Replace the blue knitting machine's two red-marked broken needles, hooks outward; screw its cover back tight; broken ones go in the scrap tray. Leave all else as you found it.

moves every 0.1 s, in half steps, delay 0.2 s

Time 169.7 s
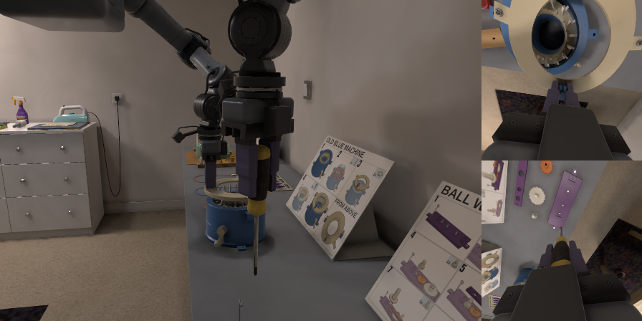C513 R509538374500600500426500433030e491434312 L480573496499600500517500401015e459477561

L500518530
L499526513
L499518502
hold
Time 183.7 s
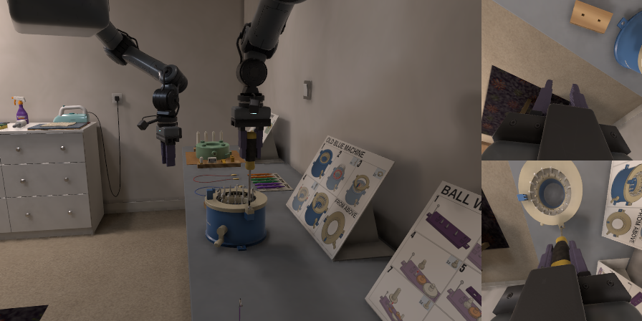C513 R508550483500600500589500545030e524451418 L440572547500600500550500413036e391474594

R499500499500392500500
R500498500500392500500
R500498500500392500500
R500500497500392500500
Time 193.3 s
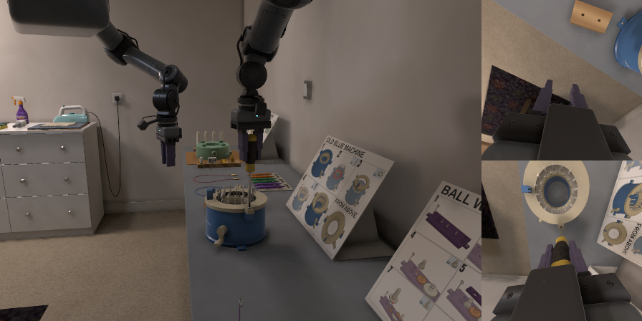C513 R509552483500600500597500523030e523456417 L440572547500600500550500413036e391474594

R501504499501608501500
R500502497501598501500e500500497
R500496497501546501500
R500490503499486501500e504480507
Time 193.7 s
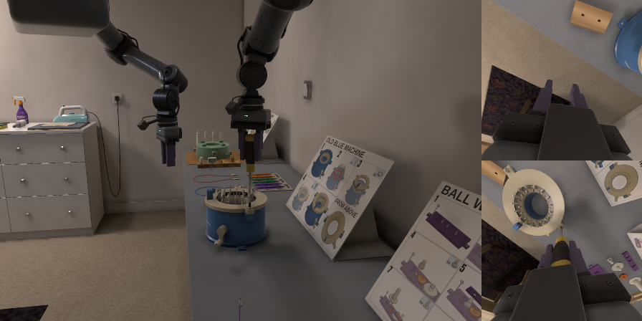C513 R509552483500600500585500448030e523455417 L440572547500600500550500413036e391474594

R499490501500438500500e505476513
R500496503500406500500
R500500500500394500500
R499498501500392500500
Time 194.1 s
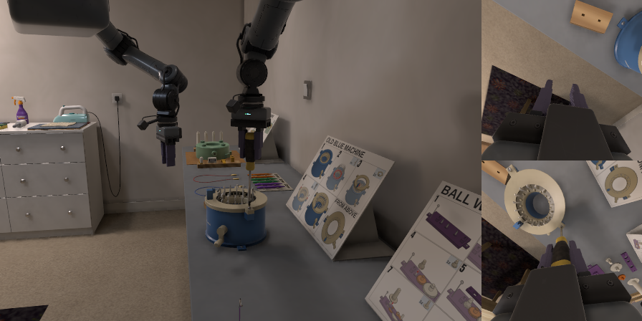C513 R509551483500600500599500484030e524451418 L440572547500600500550500413036e391474594

R497498500500392500500e503474511
R499500499500392500500
R499500499501392499500
R497500497501392499500
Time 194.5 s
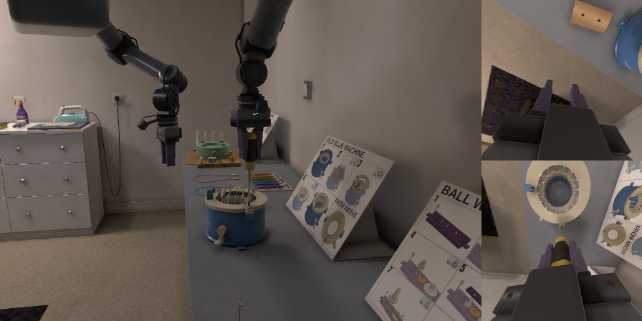C513 R509551483500600500578500563030e524446421 L440572547500600500550500414036e391474594

R500498500500392500500
R500498500500392500500
R500500500500392500500
R499500499500392500500
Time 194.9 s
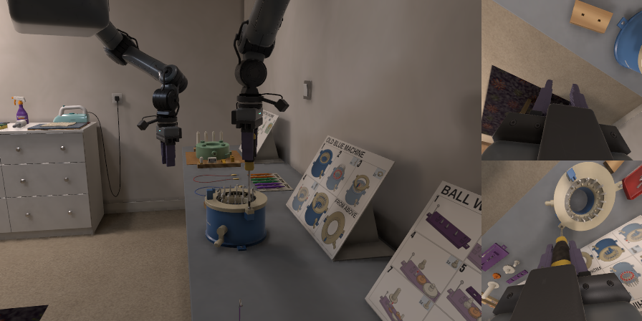C513 R508550483500600500506500600030e525442422 L440572547500600500550500413036e391474594

R500498500500392500500e500472511
R501500499500392500500
R501500496500392500500e500492503 Le499500499
R501498499500392500500
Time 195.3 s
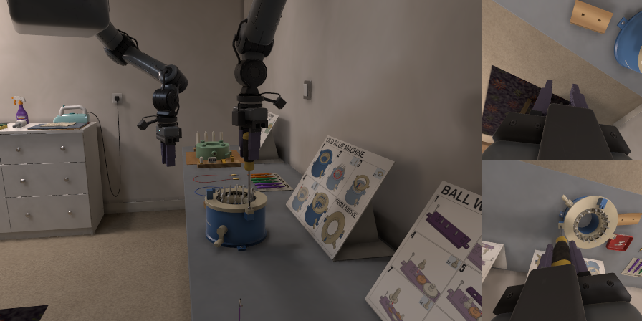C513 R508551482500600500430500571030e525437426 L440572547500600500550500413036e391474594

R501500499500392500500e501502496 Le501500499
R501500501500392500500
R501500499500392500500e501502493 Le500500500
R506498500501390501500
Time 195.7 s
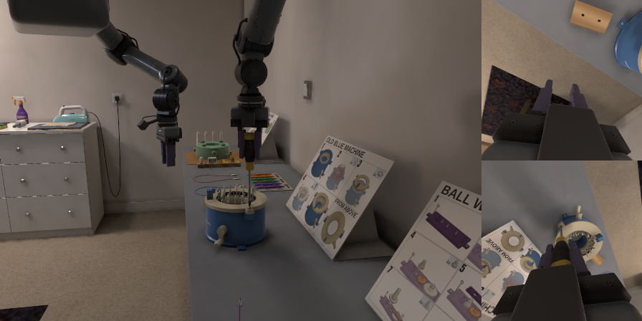C513 R508551482500600500400500495030e525436426 L440572547500600500550500413036e391474594

R501500499500392500500e500492500 Le500500500
R500500500501398499500e500506497 Le500500500
R499508501500422500500
R500514500500450500500
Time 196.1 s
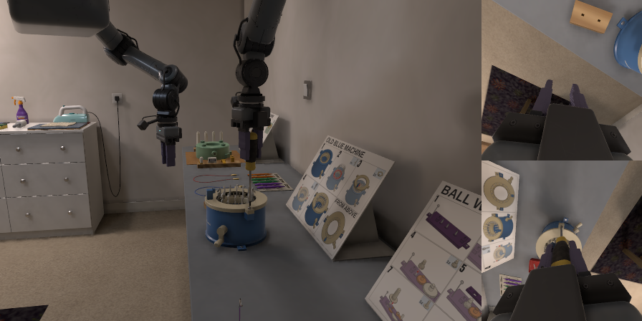C513 R509551482500600500435500424030e525436425 L440572547500600500550500414036e391474594

R501508501500476500500
hold
hold
hold
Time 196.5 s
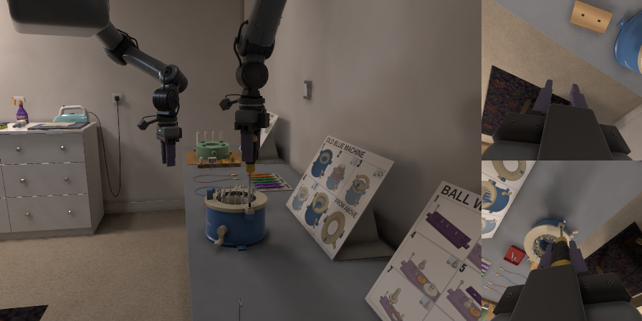C513 R509552482500600500455500411030e525436426 L440572547500600500550500413036e391474594

R500504500500546500500
R499504499500590500500
R497504497501606499500
R497504497501608499500
R497504500500608500500
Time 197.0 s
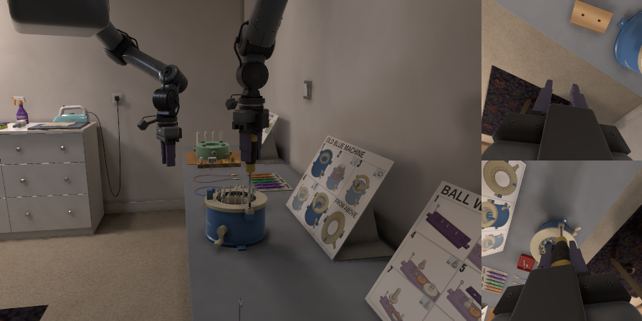C513 R509552482500600500422500438030e525441424 L440572547500600500550500413036e391474594

R497504500500608500500
R497504500500610500500
R500504497501610501500
R501504499501608501500
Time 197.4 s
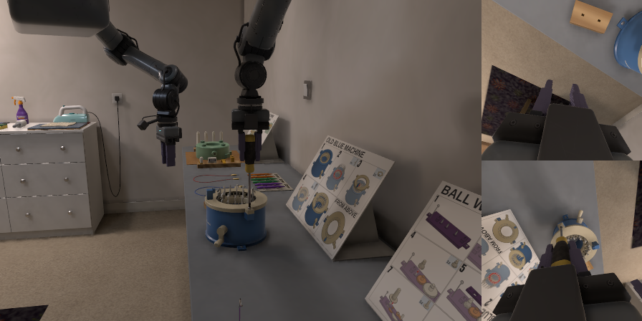C513 R508552482500600500401501514030e524447421 L440572547500600500550500413036e391474594

R497504500500608500500e497520492
R497504500500608500500
R501504501499608501500
R503504500500608503500
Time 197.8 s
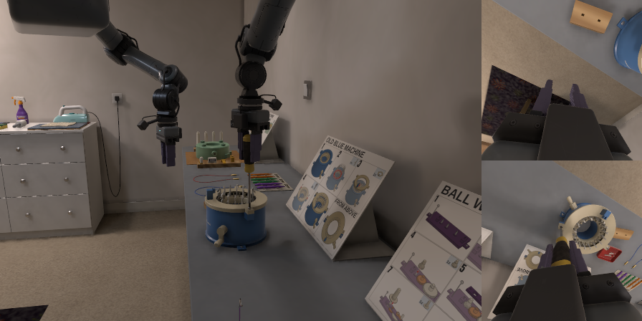C513 R508552482501600500443500582030e524452418 L441572547500600500550500414036e391474594

R500504500500608500500
R499504499500610500500e497512497
R500504500500610500500e502494504
R501504501499608501500
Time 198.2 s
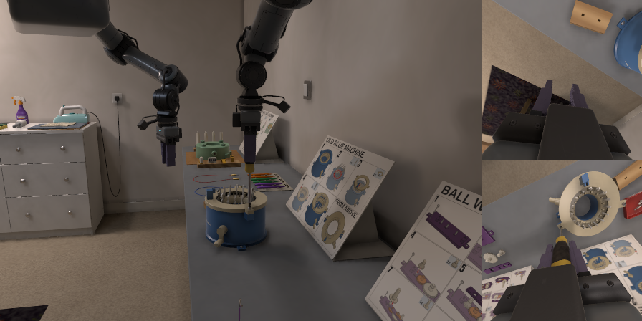C513 R508552483500600500521500598030e523456416 L440572547500600500550500413036e391474594

R501504501499608501500e499506501
R500504500500608500500e500500500
R500504500500608500500
R500504500500608500500e501496499
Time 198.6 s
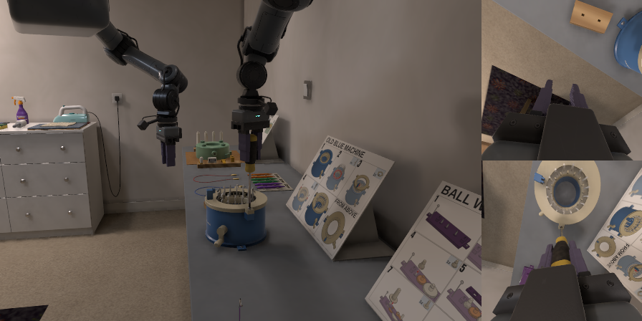C513 R509552483500600500586500552030e523455417 L440572547500600500550500413036e391474594

R500504500500608500500
R500504500500608500500e500504494
R497502497501598499500e503492494
R498496496503546500500
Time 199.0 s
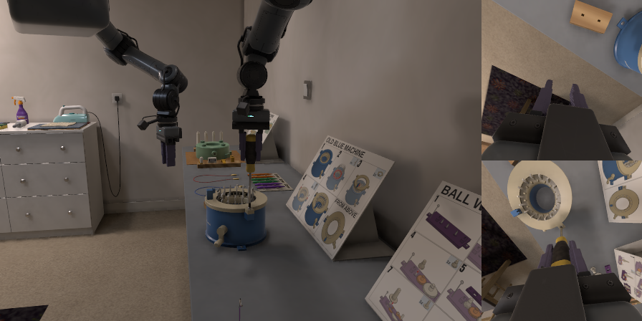C513 R509552483500600499596500473030e523456417 L440572547500600500550500413036e391474594

R500490500501486501500
R500490503499438501500
R500496503500406500500e505476513
R499500501500394500500
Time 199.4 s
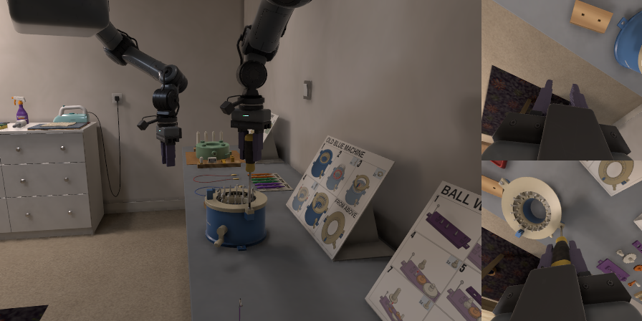C513 R509551483500600500590500457030e523453417 L440572547500600500550500413036e391474594

R500498500500392500500
R497498500500392500500e503474511
R496500499501392499500
R499500499501392499500e502488504
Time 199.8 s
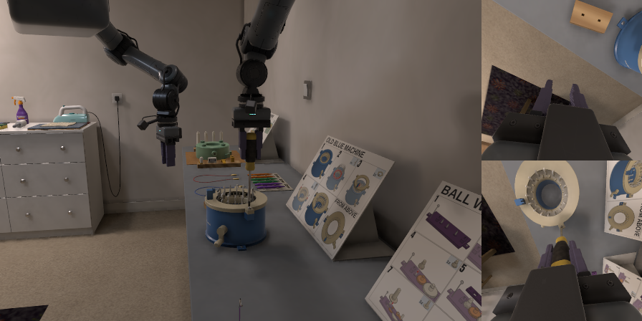C513 R509551483499600500594500535030e524448420 L440572547500600500550500413036e391474594

R500500497500392500500
R501498499500392500500
R500498500500392500500
R499500499500392500500e500472517
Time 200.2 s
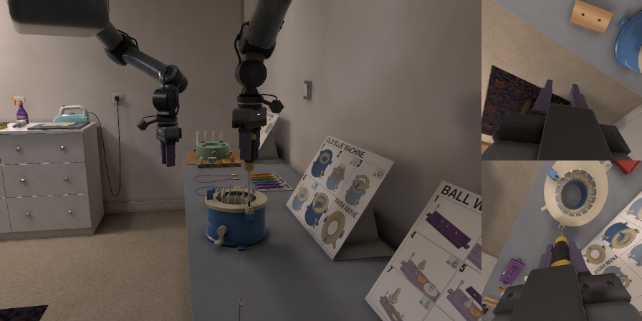C513 R508551483500600500536500593030e525444421 L440572547500600500550500413036e391474594

R500500500500392500500
R500500497501392499500
R500500497500392500500
R501498499500392500500
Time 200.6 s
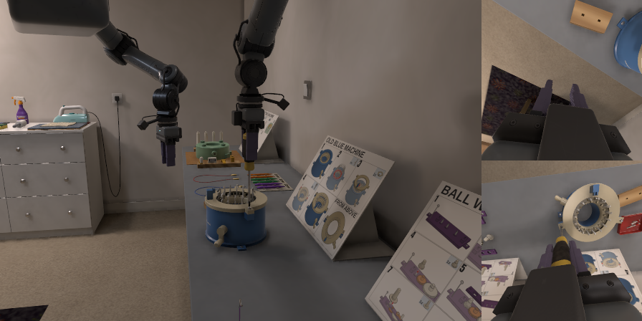C513 R508551483500600500455500589030e525439424 L440572547500600500550500414036e391474594

R501498501500392500500e500490503 Le499500501
R501500499500390500500e501502496 Le499500501
R501500499500392500500e500502494
R503500500500392500500e501500496 Le500504500
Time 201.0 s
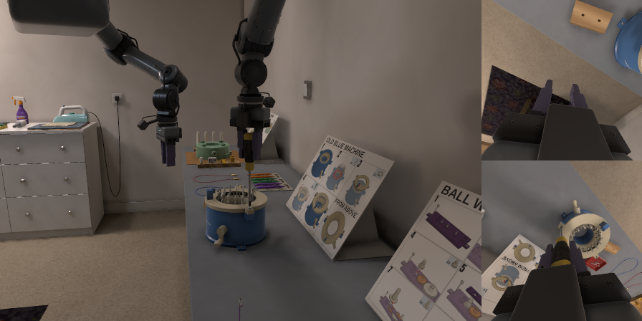C513 R508551482500600500404500526030e525437425 L440572547500600500550500413036e391474594

R501500499500392500500e500498500 Le499502499
R501498501500392500500e499494501 Le499498499
R501500501500396500500e499502499
R501508501500422500500e500514497
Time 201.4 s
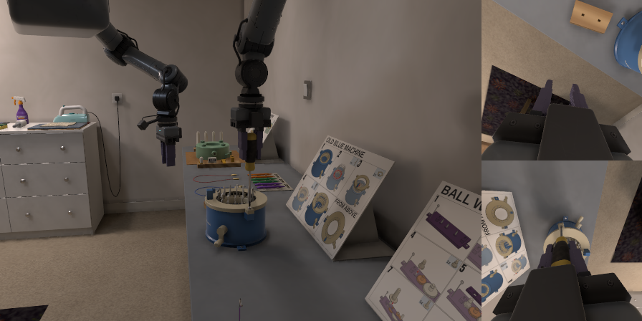C513 R509551482500600500416500446030e525436425 L440572547500600500550500414036e391474594

R500514500500452500500e500512497
R500508500500476500500
R500504500
hold
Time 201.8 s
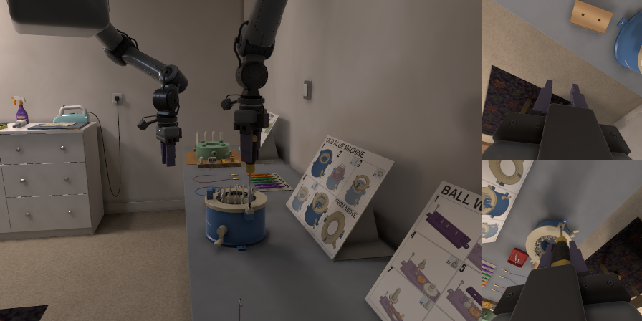C513 R509552482500600500454500411030e525438425 L440571547500600500550500413036e391474594

hold
R500504500500546500500
R499504499500592500500
R497504497501606499500
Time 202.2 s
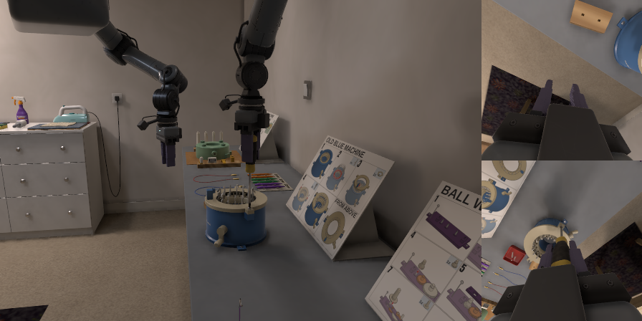C513 R509552482500600500451500413030e525439425 L440572547500600500550500413036e391474594

R499504499500608500500
R500504497501608501500
R499504499500608500500e500520486
R499504499500608500500
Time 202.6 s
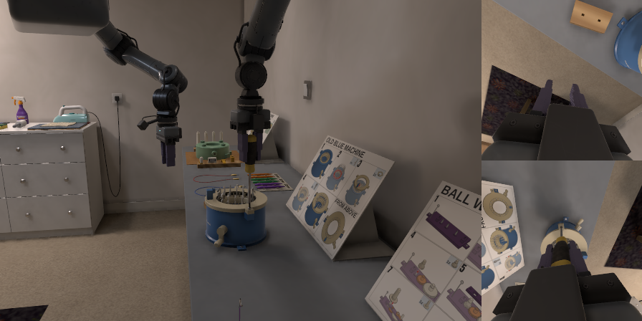C513 R509552482500600500403500475030e525445421 L440572547500600500550500413036e391474594

R497504500500608500500
R497504500500608500500
R501504501499608501500
R500504503499610501500
